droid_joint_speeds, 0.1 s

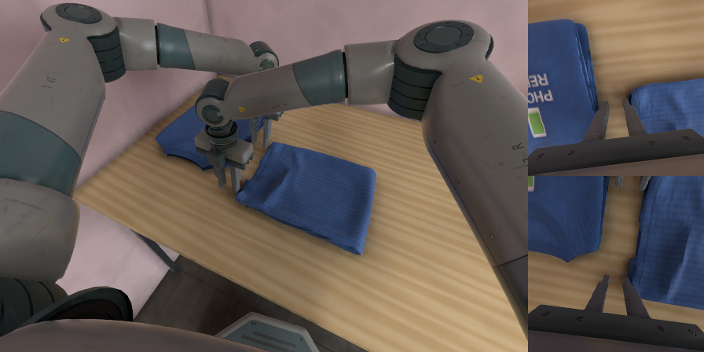R joints 100 -12 -106 88 -80 71 -73, 474 214 28, 0 3 -100, -18 -98 -3, 32. L joints 100 29 -111 88 98 -76 46, 671 180 29, 0 3 -100, -17 -98 -3, 32. Torso joints 606. Base. Head 15 50. Camera 131 22 527, 62 16 -77, 26 -97 0

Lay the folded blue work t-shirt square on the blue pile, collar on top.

[0.10, 0.00, 0.11, -0.03, 0.10, 0.10, -0.04, 0.75, 0.11, 0.02, 0.07, 0.02, 0.08, -0.13, -0.01, 0.75, 0.000, 0.000, 0.000, 0.00, 0.00, 0.00]
